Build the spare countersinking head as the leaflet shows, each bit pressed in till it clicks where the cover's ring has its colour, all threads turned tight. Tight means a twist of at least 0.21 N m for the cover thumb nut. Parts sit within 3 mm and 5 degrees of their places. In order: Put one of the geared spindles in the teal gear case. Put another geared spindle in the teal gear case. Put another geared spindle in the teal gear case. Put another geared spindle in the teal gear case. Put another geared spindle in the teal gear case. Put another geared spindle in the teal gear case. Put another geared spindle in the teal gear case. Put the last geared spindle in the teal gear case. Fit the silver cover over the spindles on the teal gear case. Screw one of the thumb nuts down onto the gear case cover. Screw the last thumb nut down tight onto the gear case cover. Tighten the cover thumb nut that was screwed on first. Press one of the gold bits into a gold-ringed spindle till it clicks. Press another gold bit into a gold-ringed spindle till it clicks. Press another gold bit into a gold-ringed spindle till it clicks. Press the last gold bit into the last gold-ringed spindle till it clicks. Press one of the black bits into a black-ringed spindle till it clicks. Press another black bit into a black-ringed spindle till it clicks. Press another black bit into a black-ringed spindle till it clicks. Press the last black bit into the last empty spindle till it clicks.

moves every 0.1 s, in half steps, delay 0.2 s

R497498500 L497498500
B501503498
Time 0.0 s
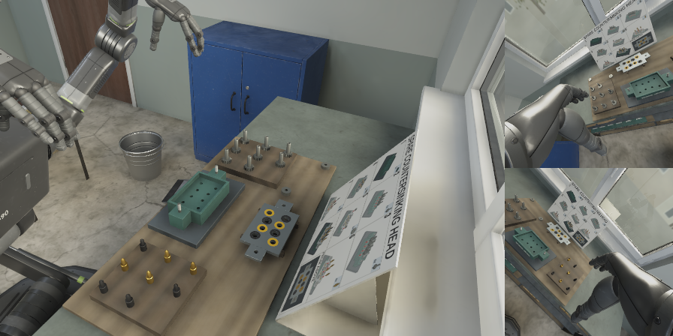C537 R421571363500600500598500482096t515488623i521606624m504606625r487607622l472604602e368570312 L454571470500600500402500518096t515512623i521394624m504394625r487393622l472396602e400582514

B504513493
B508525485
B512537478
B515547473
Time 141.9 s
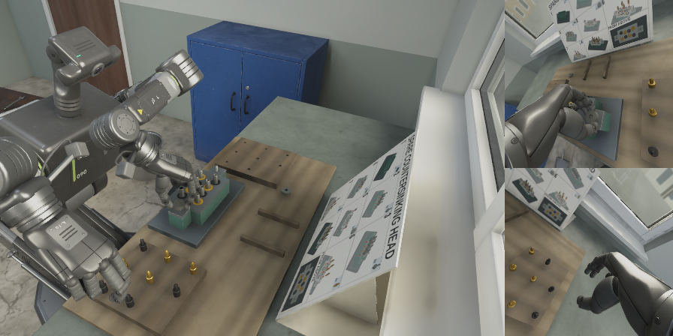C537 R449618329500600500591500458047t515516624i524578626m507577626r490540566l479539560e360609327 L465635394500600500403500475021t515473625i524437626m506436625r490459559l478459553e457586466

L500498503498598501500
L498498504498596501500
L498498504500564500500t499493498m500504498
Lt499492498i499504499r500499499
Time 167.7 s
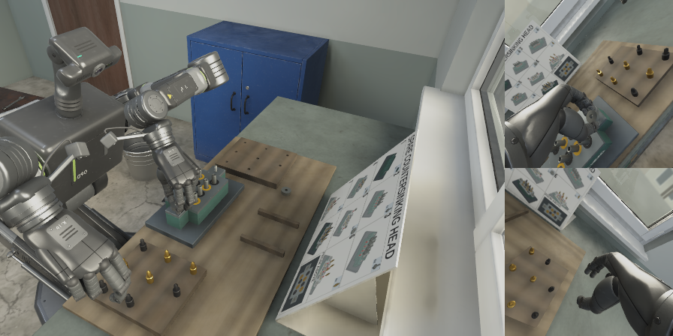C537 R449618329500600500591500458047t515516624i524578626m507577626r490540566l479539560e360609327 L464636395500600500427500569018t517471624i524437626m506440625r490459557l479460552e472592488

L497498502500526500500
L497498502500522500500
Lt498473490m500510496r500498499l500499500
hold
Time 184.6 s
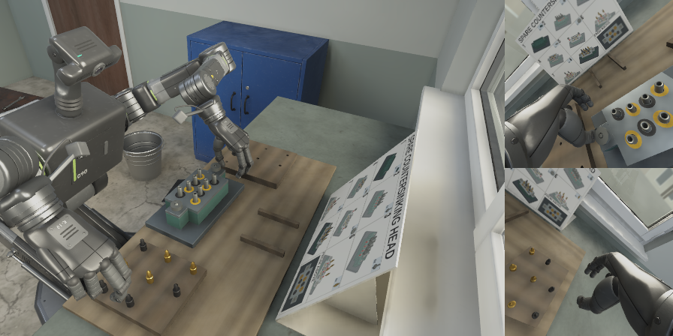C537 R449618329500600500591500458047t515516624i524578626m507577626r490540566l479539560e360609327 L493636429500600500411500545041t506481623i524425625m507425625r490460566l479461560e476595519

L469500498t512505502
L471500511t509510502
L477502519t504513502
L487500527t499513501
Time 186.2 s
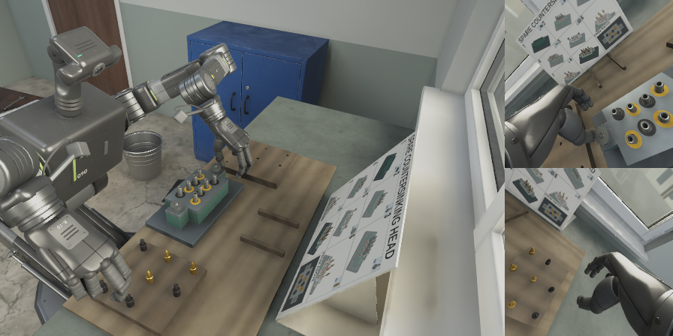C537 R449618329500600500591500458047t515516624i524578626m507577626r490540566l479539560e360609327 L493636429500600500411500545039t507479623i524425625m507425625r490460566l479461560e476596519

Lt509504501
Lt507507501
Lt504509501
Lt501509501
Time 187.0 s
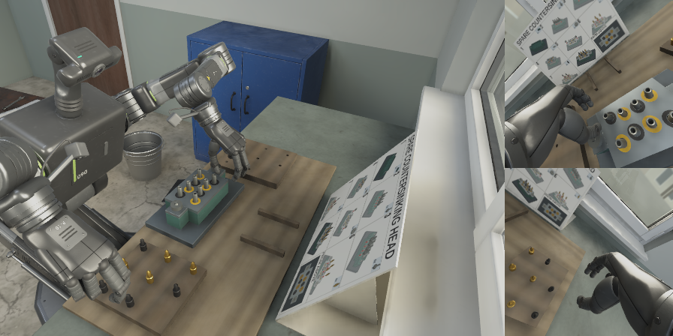C537 R449618329500600500591500458047t515516624i524578626m507577626r490540566l479539560e360609327 L490636426500600500411500545037t521477624i524425625m507425625r490460566l479461560e476595517

L483498525t492511501
L494500529
L505500531t491504500
L514500527t492500500
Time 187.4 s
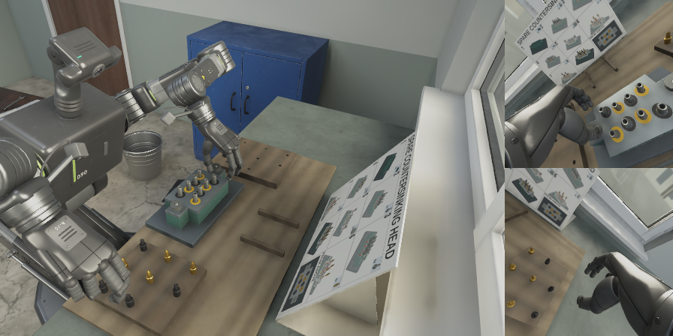C537 R449618329500600500591500458047t515516624i524578626m507577626r490540566l479539560e360609327 L486636428500600500411500545047t519486625i524425625m507425625r490460566l479461560e475594519

L520498518t494496499
L523498508t498494499
L522498499t500493499
L520498490t502494500
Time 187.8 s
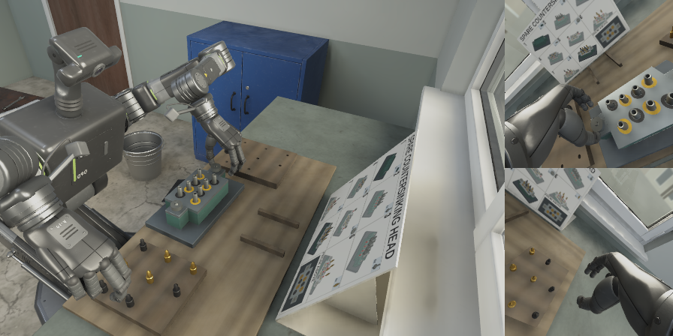C537 R449618329500600500591500458047t515516624i524578626m507577626r490540566l479539560e360609327 L490636433500600500411500545048t510488624i524425625m507425625r490460566l479461560e475596523

L511498482t504493500
L504498478t506495500
L494498477t508495501
L484498477t510496501e498488480
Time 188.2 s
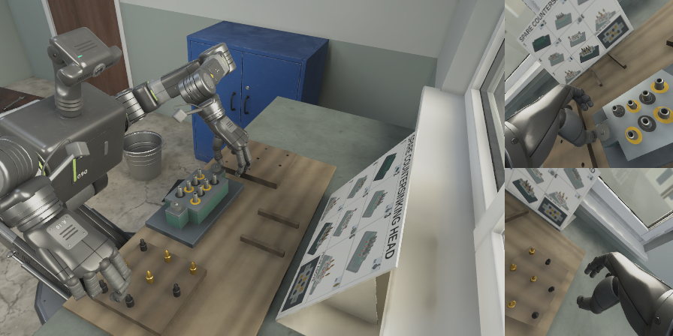C537 R449618329500600500591500458047t515516624i524578626m507577626r490540566l479539560e360609327 L493636430500600500411500545043t507482624i524425625m507425625r490460566l479461560e476597520

L475498483t511500501
L470498492t510505501
L469500505t507509501
L475500516t504511501
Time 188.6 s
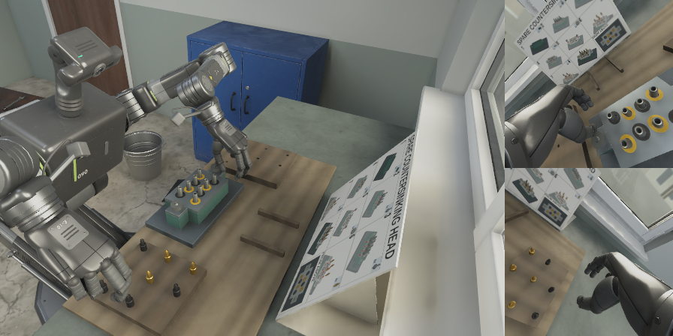C537 R449618329500600500591500458047t515516624i524578626m507577626r490540566l479539560e360609327 L491636427500600500411500545033t515473623i524425625m507425625r490460566l479461560e476594517

L483500525t500512501
L491498529t496511501
L501498529t494509501
L512498526t493506501
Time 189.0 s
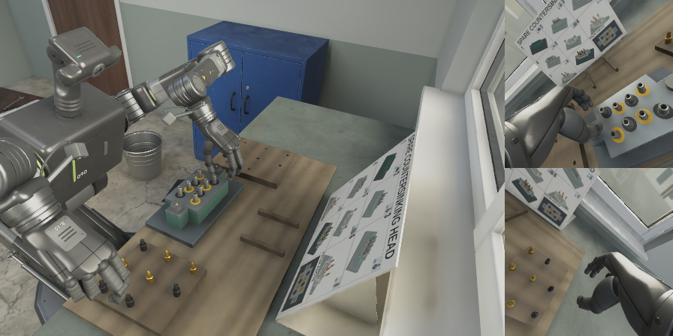C537 R449618329500600500591500458047t515516624i524578626m507577626r490540566l479539560e360609327 L487636428500600500411500545040t524480624i524425625m507425625r490460566l479461560e475594519

L520500520t491501500
L524500512t490496500
L526498501t490492499
L524498492t493488499
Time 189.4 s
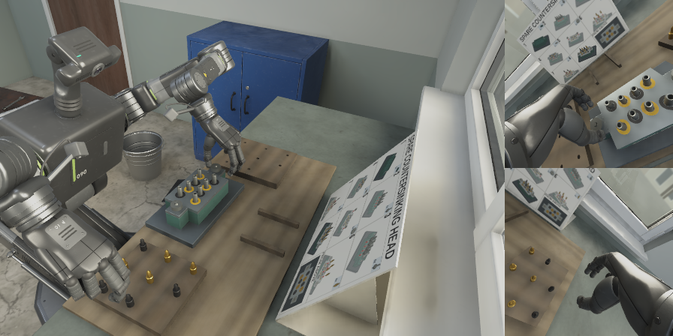C537 R449618329500600500591500458047t515516624i524578626m507577626r490540566l479539560e360609327 L488636432500600500411500545053t519493625i524425625m507425625r490460566l479461560e475596523

L515498484t498487499
L505498476t503487499
L495496476t506489500
L485496479t508492500
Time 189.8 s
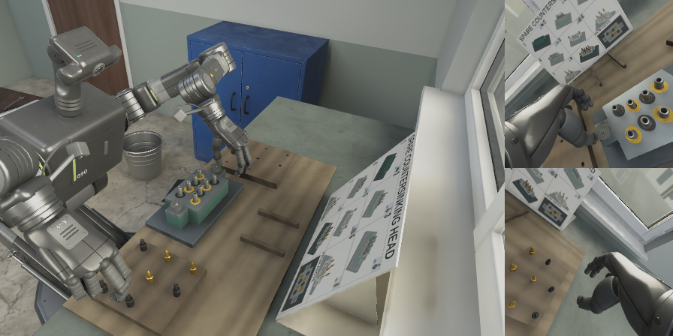C537 R449618329500600500591500458047t515516624i524578626m507577626r490540566l479539560e360609327 L493636431500600500411500545045t507485624i524425625m507425625r490460566l479461560e476596520

L477498485t509497501
L471498494t509502501
L472498506t507506502e494490499
L475500516t505510502e494492509
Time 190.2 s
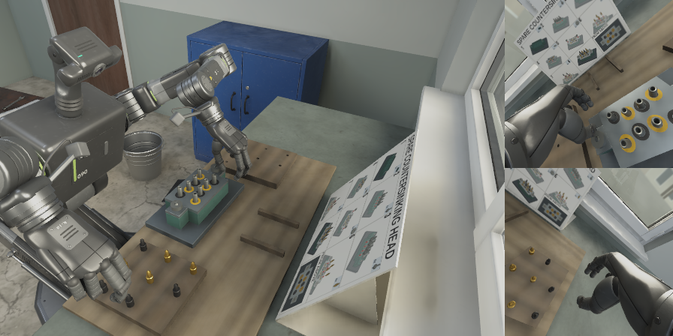C537 R449618329500600500591500458047t515516624i524578626m507577626r490540566l479539560e360609327 L491636427500600500411500545032t513472623i524425625m507425625r490460566l479461560e476595517

L482500523t502513502
L490500530t498515502
L496500528t494516501
Lt491515501
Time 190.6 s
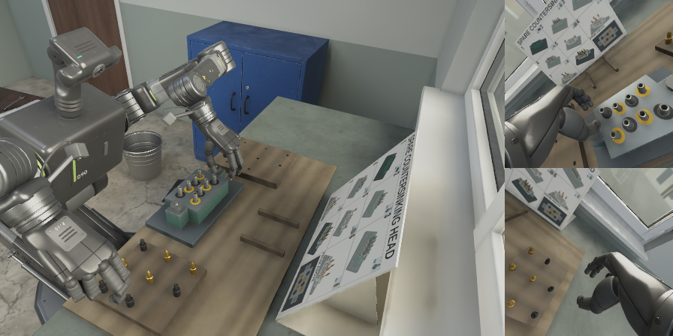C537 R449618328500600501591500458047t515516624i524578626m507577626r490540566l479539560e360609327 L487636428500600500411500545033t524473624i524425625m507425625r490460566l479461560e475594519

L501500514t487514500
Lt486508500
Lt491501499
L498498501t497500500i500502500m500502500
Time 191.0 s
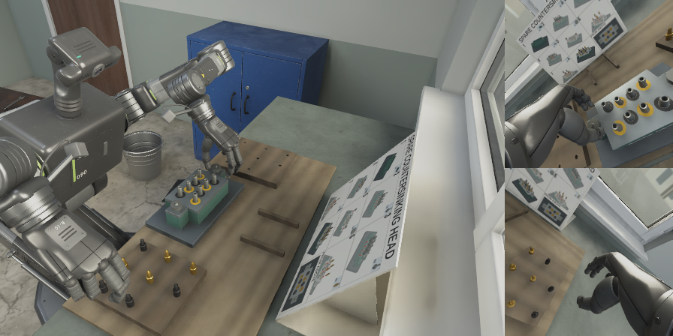C537 R449618329500600500591500458047t515516624i524578626m507577626r490540566l479539560e360609327 L486636431500600500410500545051t517491625i524425625m507425625r490460566l479461560e475595521

L491498504t502493500l500500499
L484498509500498500500t503496500
L481500514500484500500t503494500
L481502514500470500500t501494500
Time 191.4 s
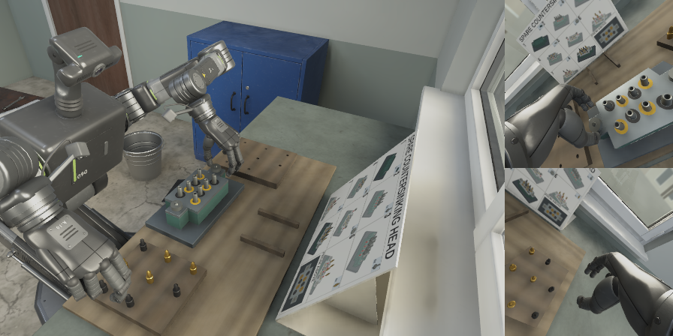C537 R449618329500600500591500458047t515516624i524578626m507577626r490540566l479539560e360609327 L486636432500600500411500545046t513488624i524427625m507427625r490460566l479461559e475595522

L487502509500454500500l500500501
L494500505500448500500t500498500e488470457
L498498501500462500500t501495500i500503500m499503500r500500499l501500499
Lt500499500i500500501m499500500r500501500l501500500
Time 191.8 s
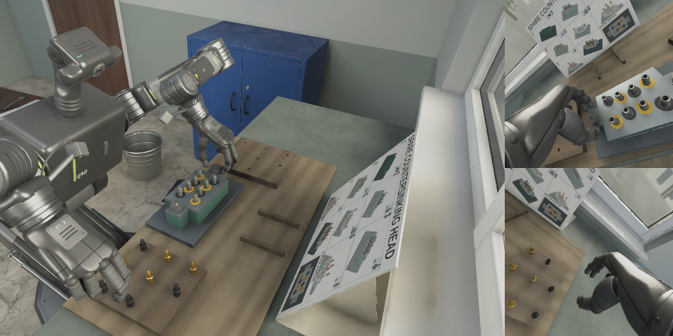C537 R449618329500600500591500458047t515516624i524578626m507577626r490540566l479539560e360609327 L483636433500600500403500524040t515482624i524427625m507427625r490460566l478461560e473591516

Lt500494500i500502500m500502500r500500499l501500499
Lt500501500i500498500m500498500r500500501l500500501
Lt500501500
Lt500496500i500505500m500505500
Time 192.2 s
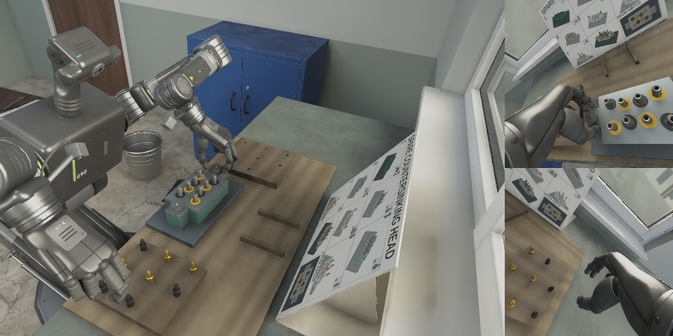C537 R449618329500600500591500458047t515516624i524578626m507577626r490540566l479539560e360609327 L483636433500600500401500512035t515478624i524428626m506429625r490460565l479461559e473589515

Lt500495500i500505500m500505500
Li500505500
Lt500496500i500505500m500505500
Lt500496500i500505500
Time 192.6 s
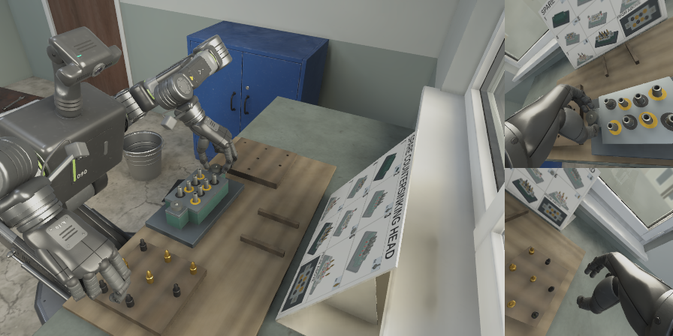C537 R449618329500600500591500458047t515516624i524578626m507577626r490540566l479539560e360609327 L483636433500600500401500512028t515475624i524432625m506432625r490460566l479461560e473589515

Lt500501500i500505500m500505500
L500498503500520500500i500506500m500505500
L500498503500558500500t500495499i500503499m500502499
L498498504500588500500t501483496i499507497m500506497r500500498l500500498
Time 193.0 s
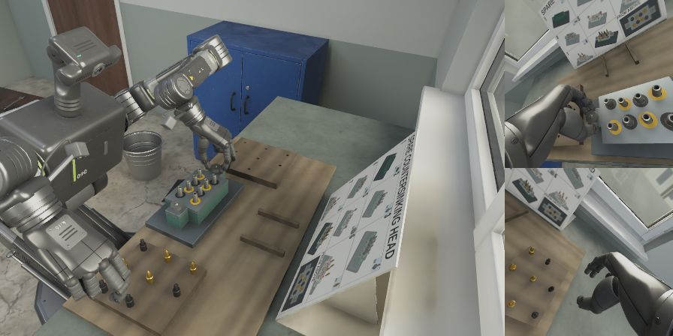C537 R449618329500600500591500458047t515516624i524578626m507577626r490540566l479539560e360609327 L483636433500600500401500513023t515474625i524436626m506436625r490460566l479461560e473590515

L499498506500600500500t502473492i498511496m500510495r500500497l501500497e515558575
L498498504497582500500t502471490i497514495m499512495
L498496501497546500500t500481494i498513496m500507497r500500497l501499497
Lt499480493i498515495r500500497
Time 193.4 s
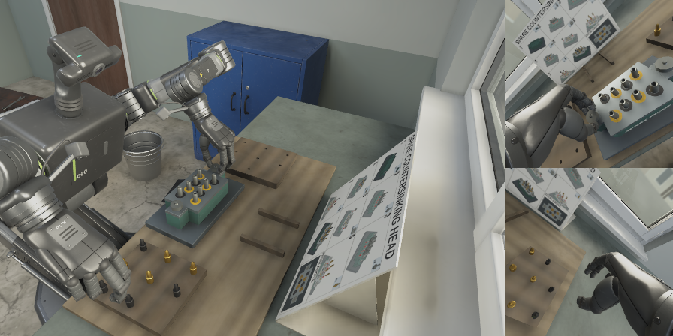C537 R449618329500600500591500458047t515516624i524578626m507577626r490540566l479539560e360610327 L483637433500600501423499564018t517471624i524436626m506439624r490460564l479461558e475599528

Lt499477492i498516495m500507497l500500498
Lt499474490i498517494m500509496r500500497l500500498
L498498501500504500500l500500498
L498498501500520500500r500499497l500499498
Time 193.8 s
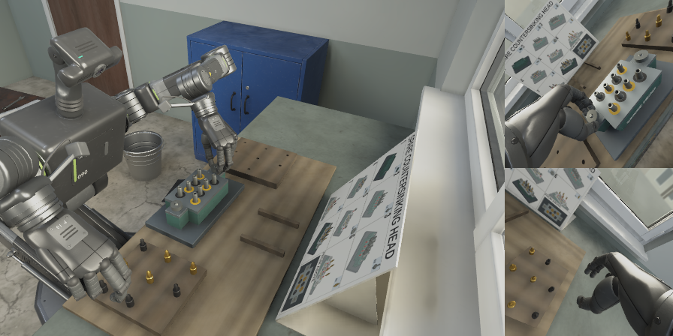C537 R449618329500600500591500458047t515516624i524578626m507577626r490540566l479539560e360609327 L483636433500600500431500572018t517471624i523436626m506440624r490460561l479460555e476600529

L497498500500536500500t498475490r500499497l500499498
L497498500498530501500
hold
L496496501m499508496r500499499l500499499
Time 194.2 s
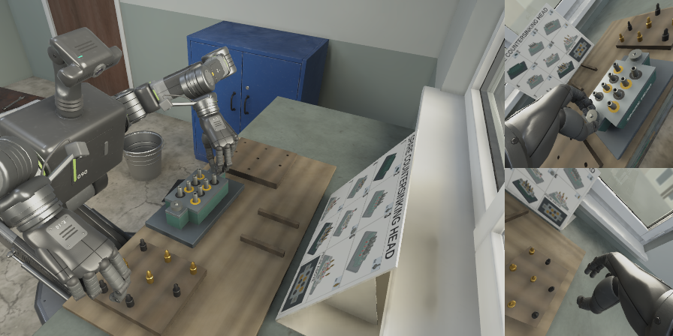C537 R449618329500600500591500458047t515516624i524578626m507577626r490540566l479539560e360610327 L483637433500600500442500582018t517471624i524436626m507440624r490459558l478459552e476604531

hold
hold
L496496501500520500500r499499499
L497496502500536500500e505518506
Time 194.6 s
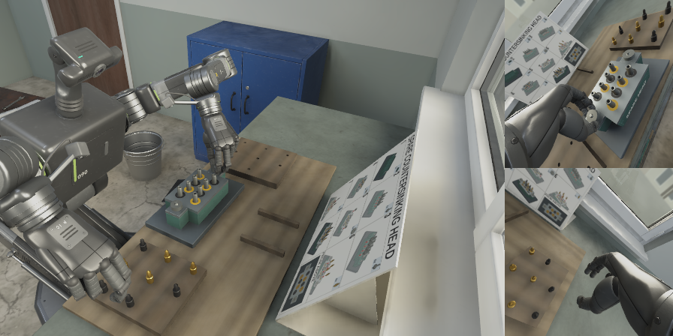C537 R449618329500600500591500458047t515516624i524578626m507577626r490540566l479539560e360610327 L483637433500600500445500583018t517471624i524436626m506440624r490458556l478458551e476604531

L497496502500532500500
hold
Lt496476491r500499500
hold
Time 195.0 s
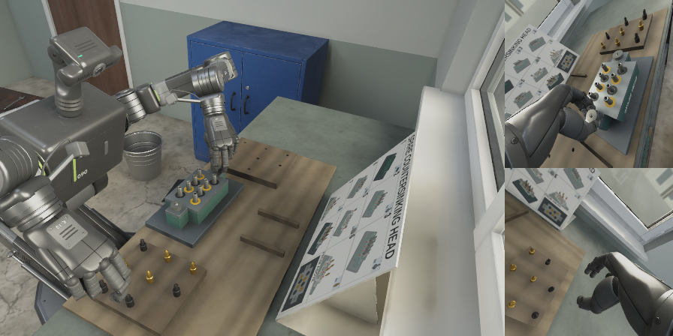C537 R449618329500600500591500458047t515516624i524578626m507577626r490540566l479539560e360609327 L483637433500600500460500592017t518470624i525436626m505440624r489458556l478458551e477606533

hold
L498496501500520500500
L498496501500538500500
L498498501500532500500
L497498502500516500500t495476491m501507497
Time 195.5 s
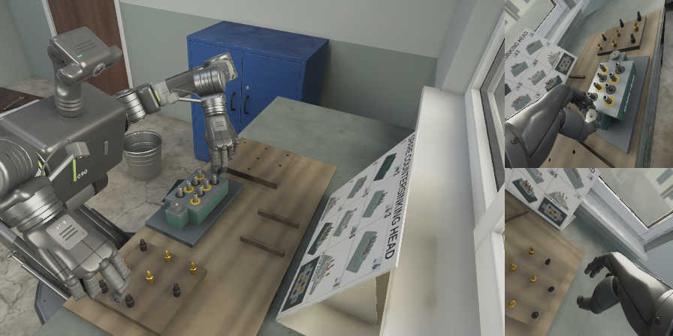C537 R449618329500600500591500458047t515516624i524578626m507577626r490540566l479539560e360609327 L483636433500600500471500596017t518470624i525436626m505440624r490457556l478458551e478608533

L496496501
hold
hold
L497498502500520500500t494476490
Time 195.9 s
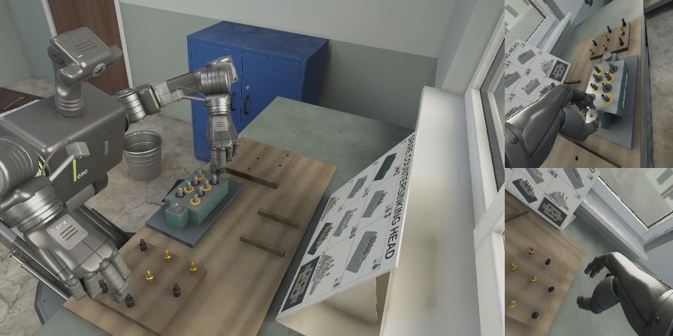C537 R449618329500600500591500458047t515516624i524578626m507577626r490540566l479539560e360609327 L483636433500600500477500597017t518470624i525436626m505440624r490457556l478458551e478609532

L496498501500536500500e505510494
L496498501500532500500
L496496501500516500500t493476491i496518493
hold
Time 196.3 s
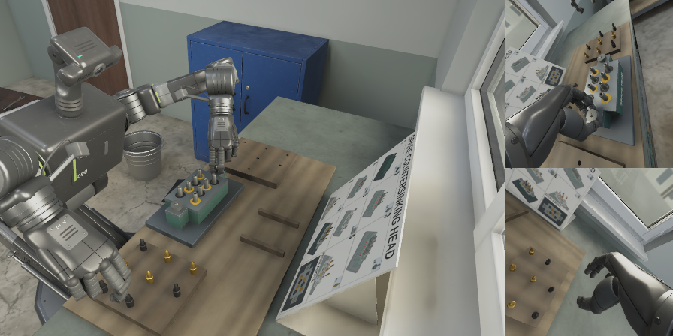C537 R449618329500600500591500458047t515516624i524578626m507577626r490540566l479539560e360609327 L483637433500600500492500600017t518470624i525436626m505440624r490457556l478458551e479611532

hold
L494498502500522500500
L495498504500538500500t492475490m501506498
L495498504500534500500
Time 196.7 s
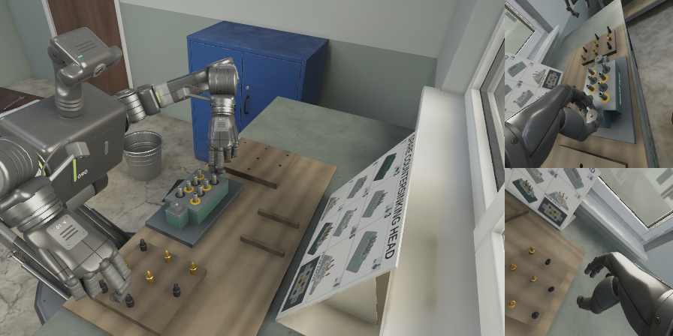C537 R449618329500600500591500458047t515516624i524578626m507577626r490540566l479539560e360609327 L483636433500600500497500600017t518470624i524436626m505440624r490457556l478458551e479611532

L494498502
Lt503479493i496522492m500507498
Lt513482495i497517495m500509496
Lt514485496i497517495
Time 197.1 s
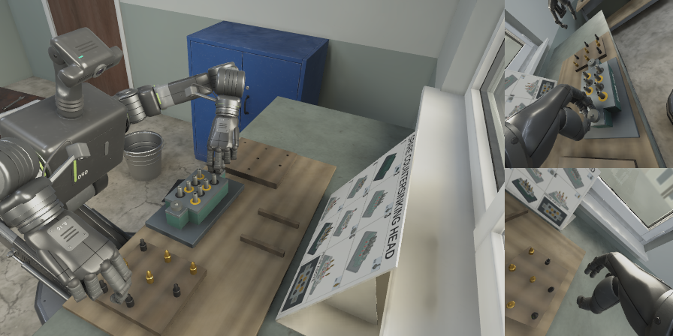C537 R449618329500600500591500458047t515516624i524578626m507577626r490540566l479539560e360609327 L484637432500600499511501599002t503458618i524437625m506444623r490457556l478458551e480613530

L494498505t513488496i498515495m500506496
L498498501t510501501i498505498m500497499r500502504l500501501
L500498500t510517504i499494499m500486501r501504506l501501504
Lt509521504i500490499m500482502r500502505l501502505
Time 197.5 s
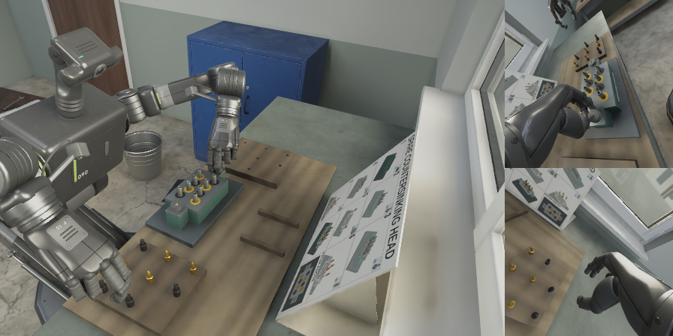C537 R449618329500600500591500458047t515516624i524578626m507577626r490540566l479539560e360609327 L484636432500600499512501599003t504458620i525437626m506444623r490457557l478458551e480613529

Lt509521504i499490500m500485502r500500503
L500502503t509515502i500494500m500494501r500500502
L500502503t503505500r500500502l500500502
L495500504t501499500m500498500r500500502
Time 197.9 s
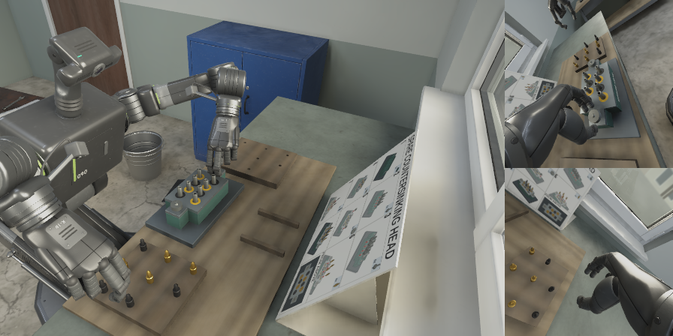C537 R449618329500600500591500458047t515516624i524578626m507577626r490540566l479539560e360609327 L484636433500600500512500599039t515481624i524426625m506428625r490460562l479460556e480613529

L491498504i500501500m500498500r500500502l500500502
L486498505t499498500r500500502
L488498504500478500500t499499500l500500501
L492498503500440500500r500500501
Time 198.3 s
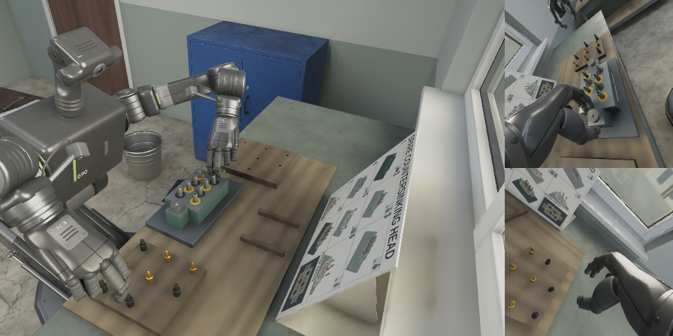C537 R449618329500600500591500458047t515516624i524578626m507577626r490540566l479539560e360609327 L484636433500600500511500599038t516480624i524427625m505428625r490460565l478460558e480613530

L494498502502406499500m501497500e480452517
L498496501500392500500m501499500l501501501
L498496501500390500500m500501500e480432480
L500498500500388500500
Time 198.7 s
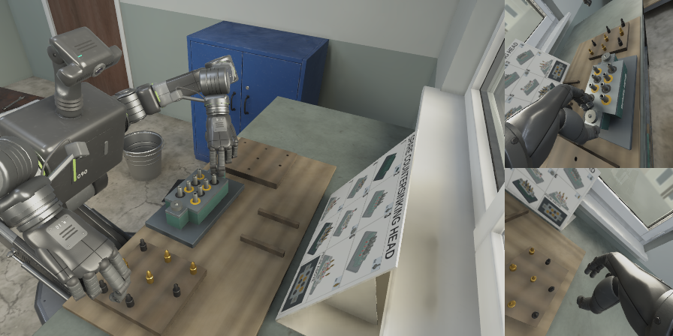C537 R449617329500600500591500458047t515516624i524578626m507577626r490540566l479539560e360609327 L482636433500600501459499591039t515480624i524427625m506425625r490460566l478460559e477606532

L500498500500386500500
L498496501499384498500e481432412
L498496501500398497500
L497496502500438497500
